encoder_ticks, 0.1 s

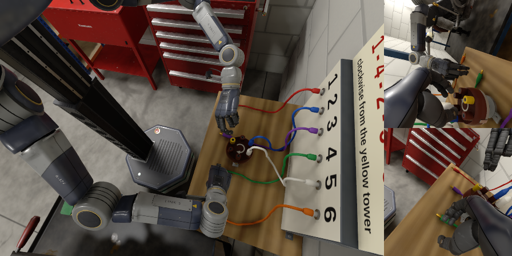R joints 35 46 -63 49 -96 81 90, 498 -155 859, -10 8 -99, -4 100 8, 27, tips 15 26 125, 24 68 125, 6 68 126, -10 40 66, -21 39 60. L joints 41 67 -102 80 -60 35 75, 522 22 969, 46 -31 -83, 31 93 -18, 27, tips 15 -26 124, 24 -67 125, 6 -68 125, -10 -40 66, -22 -39 59. Torso joints 694. Base. Camera 546 -274 1586, -24 37 -90, 95 30 -13
2441,2575,1330,2610,954,2969,3077,27,15,26,125,24,68,125,6,68,126,-10,40,66,-21,39,60,2515,2809,887,2959,1369,2452,2902,27,15,-26,124,24,-67,125,6,-68,125,-10,-40,66,-22,-39,59,694,0,0,2048

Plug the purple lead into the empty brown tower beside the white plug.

2441,2575,1330,2610,954,2969,3077,27,16,26,125,24,68,125,6,68,126,-10,40,66,-22,39,59,2493,2785,856,2875,1401,2489,2945,27,15,-25,124,24,-68,126,7,-68,125,-10,-40,66,-21,-39,60,694,0,0,2048
